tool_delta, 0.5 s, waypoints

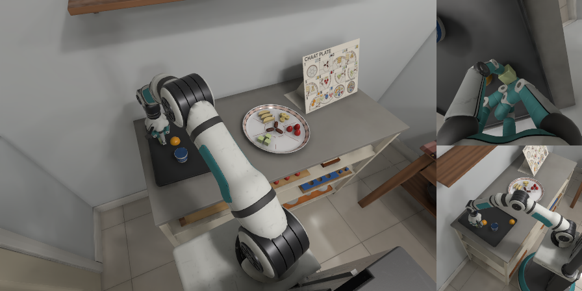R -275 768 644, 0 100 0, -46 0 89, 17, tips 0 -28 147, -20 7 92, 7 9 148, -6 9 147, 13 4 120. Base. Camera 1639, 0 79 61, 100 0 0

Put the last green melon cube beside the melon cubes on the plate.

R476487439500500497485t500508497i500500501m495495496r507491494l502501497 B500500500
